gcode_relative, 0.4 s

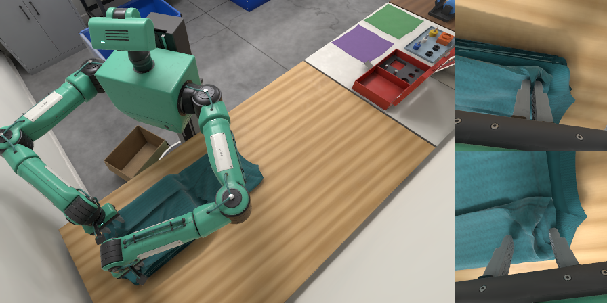R 564 37 906, -7 4 -100, 87 -49 -8, 50. L 653 199 903, 0 -1 -100, 86 -50 0, 4. Base. Camera 652 604 1900, -46 -24 -86, -36 93 -7

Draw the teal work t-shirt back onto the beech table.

T1 G91 G1 X0.4 Y0.0 Z-8.9
T2 G91 G1 X0.0 Y0.0 Z0.0 A0.0 B0.0 C0.0 S6.0
